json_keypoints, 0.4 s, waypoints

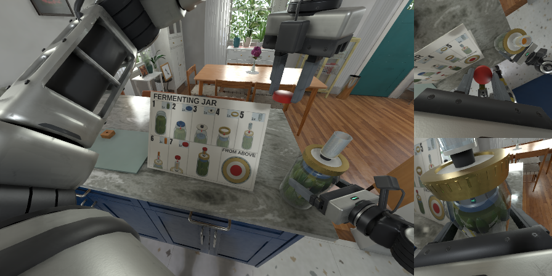R 476 -96 100, 66 67 -34, 72 -70 0, 103. L 429 50 354, 10 -4 -99, -41 -91 0, 40. Base. Head 31 40. Camera 113 44 461, 65 40 -64, 52 -86 0
{"right": {"points": [396.9, -176.3, 141.0, 431.7, -52.7, 99.9, 519.7, -138.5, 100.0]}, "left": {"points": [417.1, 55.3, 473.0, 417.0, 22.9, 353.6, 441.2, 77.4, 353.7]}, "base": [0.0, 0.0, 0.000], "head": [0.545, 0.700]}

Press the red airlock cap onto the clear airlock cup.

{"right": {"points": [397.0, -176.5, 141.2, 434.6, -56.1, 100.3, 515.9, -134.7, 100.0]}, "left": {"points": [456.6, -53.3, 461.0, 455.1, -81.9, 341.9, 482.7, -40.6, 342.0]}, "head": [0.544, 0.698]}
